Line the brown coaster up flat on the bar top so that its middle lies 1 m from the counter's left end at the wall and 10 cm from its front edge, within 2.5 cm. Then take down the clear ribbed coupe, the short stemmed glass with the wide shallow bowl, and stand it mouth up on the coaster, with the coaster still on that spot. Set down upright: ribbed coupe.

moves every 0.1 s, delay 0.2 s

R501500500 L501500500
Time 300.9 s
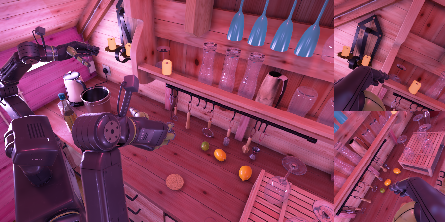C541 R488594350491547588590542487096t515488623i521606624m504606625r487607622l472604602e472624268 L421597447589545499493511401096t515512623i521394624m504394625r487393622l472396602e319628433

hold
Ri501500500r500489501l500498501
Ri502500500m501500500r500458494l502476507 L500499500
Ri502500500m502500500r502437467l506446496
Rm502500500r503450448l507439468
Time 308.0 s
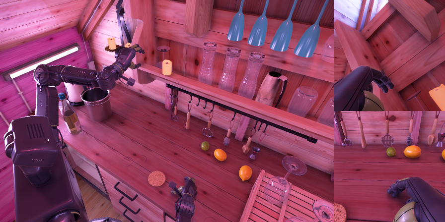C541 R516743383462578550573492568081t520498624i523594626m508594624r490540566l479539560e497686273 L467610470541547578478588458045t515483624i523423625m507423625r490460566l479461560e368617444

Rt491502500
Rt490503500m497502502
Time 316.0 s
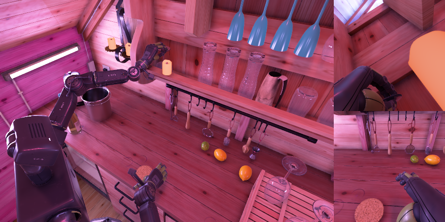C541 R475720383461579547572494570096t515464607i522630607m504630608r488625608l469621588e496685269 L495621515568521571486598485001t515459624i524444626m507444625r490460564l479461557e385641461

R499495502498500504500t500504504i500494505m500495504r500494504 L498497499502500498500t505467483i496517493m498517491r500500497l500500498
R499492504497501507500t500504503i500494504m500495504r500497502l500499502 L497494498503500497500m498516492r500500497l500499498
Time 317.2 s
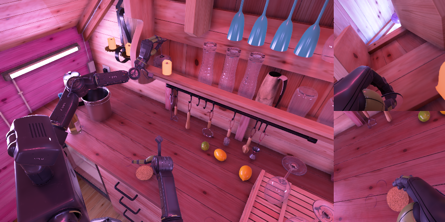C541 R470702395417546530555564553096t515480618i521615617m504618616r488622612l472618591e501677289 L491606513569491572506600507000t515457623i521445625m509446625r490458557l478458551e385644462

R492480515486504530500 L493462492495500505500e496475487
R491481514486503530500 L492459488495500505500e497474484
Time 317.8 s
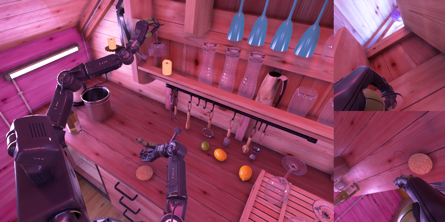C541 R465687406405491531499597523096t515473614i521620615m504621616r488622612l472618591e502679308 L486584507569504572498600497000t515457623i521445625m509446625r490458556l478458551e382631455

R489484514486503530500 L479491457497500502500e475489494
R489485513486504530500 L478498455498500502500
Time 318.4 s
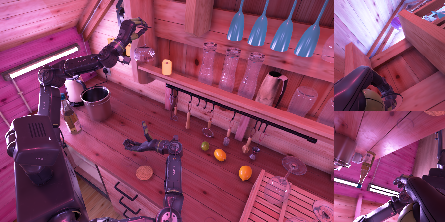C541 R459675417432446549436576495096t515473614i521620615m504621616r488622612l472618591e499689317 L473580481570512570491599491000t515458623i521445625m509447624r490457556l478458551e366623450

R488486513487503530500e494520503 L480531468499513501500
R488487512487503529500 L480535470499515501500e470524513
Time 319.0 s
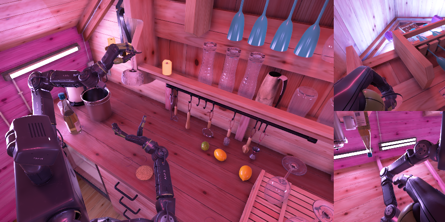C541 R453666427478434572402518487096t515473614i521620615m504621616r488622612l472618591e496702320 L460601458586515548486599493000t515458623i520445625m509447624r490457556l478458551e347634457

R495494503495501511500 L488526478499512501500t502470484m496516491
R497496502497501507500 L492517485500508501500
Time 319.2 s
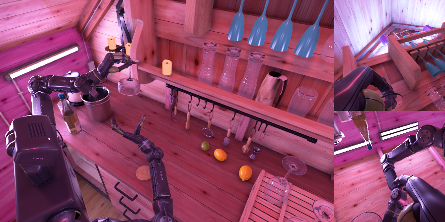C541 R452665429489437577401503488096t515473614i521620615m504621616r488622612l472618591e494706320 L457609452591516538485599494000t515458623i520445625m509447624r490457556l478458551e342642460

R498497500499500504500 L495510490500505501500
R499497499500500502500 Lm498514492
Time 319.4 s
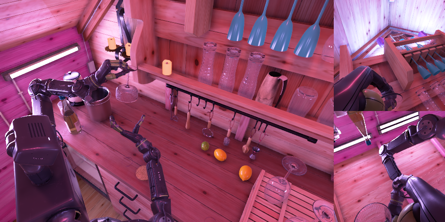C541 R452664430494439579401496489096t515473614i521620615m504621616r488622612l472618591e493708321 L454614447594517530484599495000t515458623i520445625m508447624r490457556l478458551e338648461

hold
R499499498500500500500 Lm500512493
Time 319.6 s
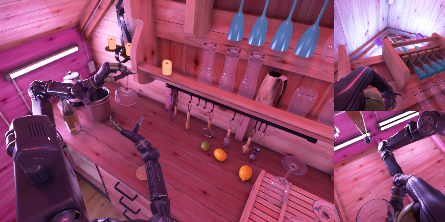C541 R452664430495439579401493489096t515473614i521620615m504621616r488622612l472618591e492709321 L454616446595517528483598495000t514458623i520445625m507447625r490457556l478458551e337651462

Li500518491m504507496
R499499499t500503502i500496503m500496503r500495504l500497503 Lm503509495
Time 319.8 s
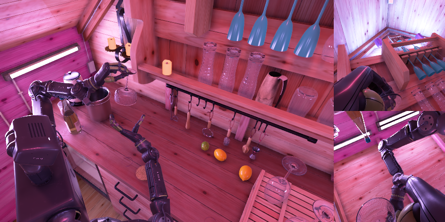C541 R452664431496439579401493489096t515473614i521620615m504621616r488622612l472618591e492709322 L454616446595518527483598495000t513458623i520445625m501447624r490457556l478458551e337651462

R499496501499500501500t500505503 Lm499514492
R498492503498500502500i500496503m500495503r500495503l500496504
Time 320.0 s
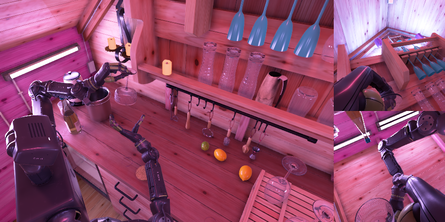C541 R451664430496439580401492489096t515473614i521620615m504621616r488622612l472618591e492709321 L454616446595518527483598495000t513457623i520445625m506446625r490457556l478458551e337651462

R496485508495500503500t500503502i500497502m500497502
R494480512493500505500 Lm501512494
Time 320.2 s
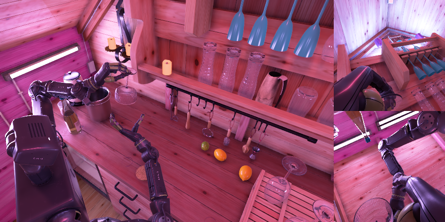C541 R451663431496440580401491489096t515476616i521617617m504618618r488617615l472615594e492709322 L454616446595518528483598495000t513457623i519445625m505446625r490457556l478458551e337651462

R494478514494500505500m500501500
R495480514495500504500t500504502i500496502m500498501 Lm500513493
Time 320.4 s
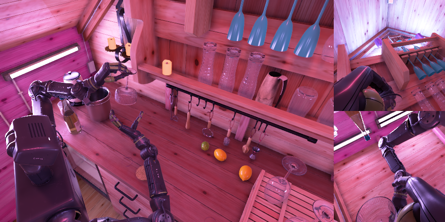C541 R450659434498444583401488489096t515478617i521615618m504616619r488616616l472613596e493707324 L454616446594518528483598495000t513458623i519445625m504446625r490457556l478458551e337651462

R497483514496500503500t500498499i501500500m500500501 Lt503470484i500517492m498516490
R499487513t500501500i501500500m500499500
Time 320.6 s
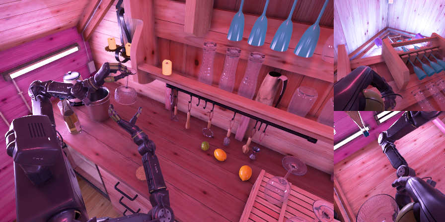C541 R449655438500448585402484490096t515479618i521615619m504616619r488616616l472613596e493704327 L454616446594518528483598495000t514458623i520446625m508446625r490457556l478458551e337651462

R499490511t500499499i500502499 Li501518492m499515492
R500492510 Li502520491m501510495
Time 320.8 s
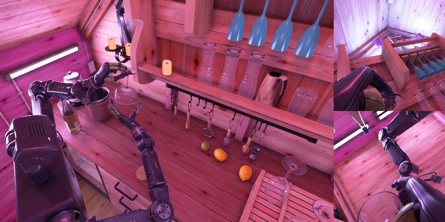C541 R449652441501450587402482490096t515479618i521613619m504615620r488616616l472613596e492701330 L454616446594518528483598495000t513458623i518445625m505447624r490457556l478458551e337651462

R499494507 Li503521490m503507497
R499496503
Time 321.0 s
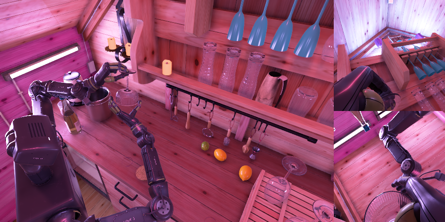C541 R449650444501450587402482490096t515480618i521614619m504615620r488616616l472613596e492699333 L454616446594518528483598495000t512458623i516444625m502448624r490457556l478458551e337651462

Lt502470484i498514493m501512493
Li499512495m499517491
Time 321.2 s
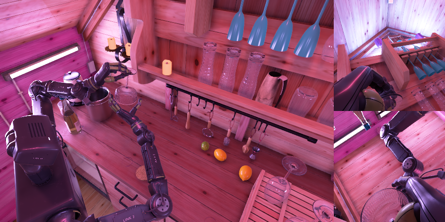C541 R449649446501450587402482490096t515479618i521615619m504615620r488616616l472613596e491697335 L454616446594518528483598495000t513458623i522446625m505445625r490457556l478458551e337651462

R500499498
hold
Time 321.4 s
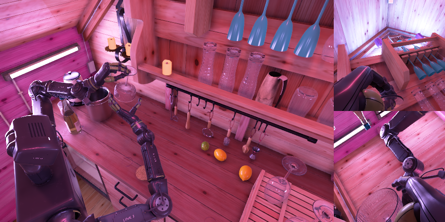C541 R449649446501450587402482490096t515479618i521615619m504615620r488616616l472613596e491697336 L454616446594518528483598495000t513457623i522446625m506445625r490457556l478458551e337651462

Li497510496m497518489
hold
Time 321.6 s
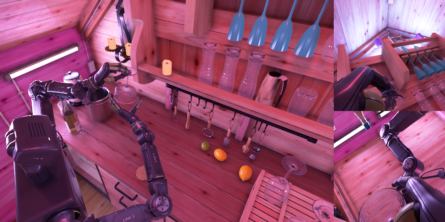C541 R449649446501450587402482490096t515479618i521615619m504615620r488616616l472613596e491697336 L454616446595518528483598495000t514458623i525446625m508446625r490457556l478458551e337651462

hold
R500498497 Lm499515491
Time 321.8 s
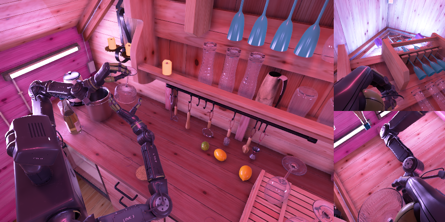C541 R449649446501450587402482490096t515479618i521615619m504615620r488616616l472613596e491697336 L454616446595518528483598495000t514458623i525446625m506446625r490457556l478458551e337651462

Li497511495m500513492
Lm499515491
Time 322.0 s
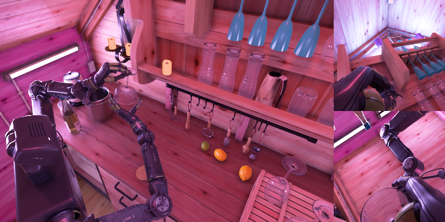C541 R449649446501450587402482490096t515479618i521615619m504615620r488616616l472613596e491697336 L454616446595518528483598495000t514458623i525446625m505446625r490457556l478458551e337651462

R499499498 Lm497518489
Rl500499501 Lm498516490
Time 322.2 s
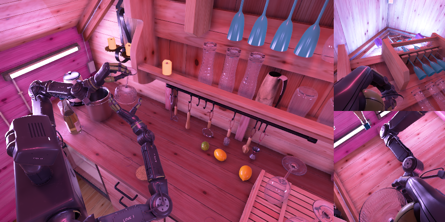C541 R449649446501450587402482490096t515479618i521615619m504615620r488616616l472613596e491697335 L454616446594518528483598495000t514458623i525446625m508446625r490457556l478458551e337651462

Rt500504503i500496503m500497503r500496503l500495504 Li497512495m500513493
Lt502470485m500514492
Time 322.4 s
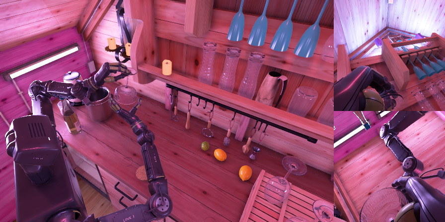C541 R449649446501450587402482490096t515479618i521615619m504615620r488616616l472613596e491697335 L454616446595518528483598495000t514458623i524445625m505446625r490457556l478458551e337651462

Ri500495503m500496503r500496503l500494505
Rt500505503i500493504m500495503r500495503l500493505 Lm502512494
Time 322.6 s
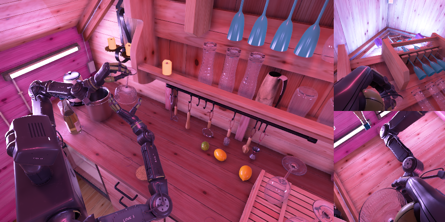C541 R449649446501450587402482490096t515481619i521613620m504614621r488614617l472610598e491697335 L454616446594518528483598495000t514458623i525446625m504446625r490457556l478458551e337651462

Ri500494503m500494503r500495503 Lm500514492
Rt500505502i500495502m500494502r499494502 Lm499515491
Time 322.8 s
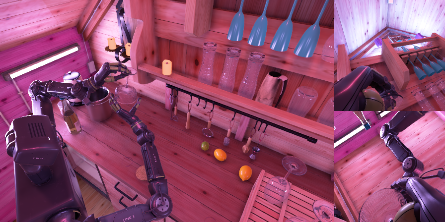C541 R449649446501450587402482490096t515483621i521610622m504611623r488612619l472606601e491697335 L454616446594518528483598495000t514458623i525446625m505446625r490457556l478458551e337651462

Rt500506502i500501500m500494501r499494501l501496502
Ri500501500m500495500r500495500l500496502
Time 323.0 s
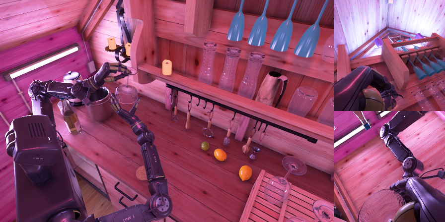C541 R449649446501450587402482490096t515486622i521606624m504607625r488608621l472601604e491697335 L454616446595518528483598495000t514457624i525446625m505445625r490457556l478458551e337651462

Rm500495500r500495500l500495502
Rt500499500i500498501m499500500l500502499
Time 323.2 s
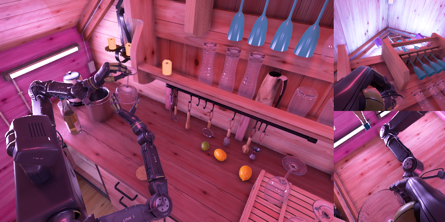C541 R449649446501450587402482490096t515489623i521607624m504604625r487604622l472599605e491697335 L454616446595518528483598495000t514457624i525446625m506446625r490457556l478458551e337651462

Rt500509502i500495501m500498500 Lt503470484m498516490
Rt501519504i499491503m500496501
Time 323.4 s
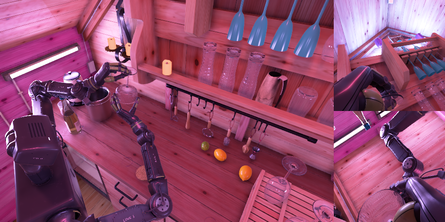C541 R449649446501450587402482490096t515489623i521606624m504602625r487601622l473594607e491697335 L454616446595518528483598495000t514457624i525446625m507445625r490457556l478458551e337651462

Rt501524504i499490503m500494501
Rt499522504i499489503m500492501 Lm497518489
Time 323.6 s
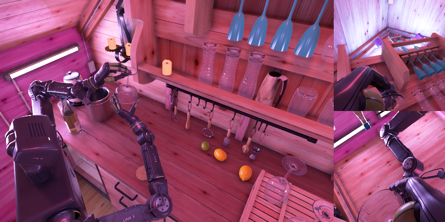C541 R449649446501450587402482490096t515490623i521605624m504603625r487600622l473598606e491697335 L454616446594518528483598495000t515457624i525446625m508446625r490457556l478458551e337651462

Rt499521503i499484504m501488500r500498500l500499500
Rt499521503
